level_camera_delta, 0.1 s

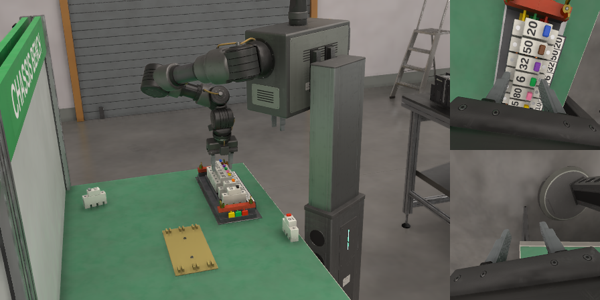R 201 738 2221, 0 100 0, 47 0 -88, 54. L -45 788 1904, -5 98 18, 97 0 24, 54. Base. Camera 895, -1 35 94, 100 4 0

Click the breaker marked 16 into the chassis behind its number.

R500500500 L479459497498499500508
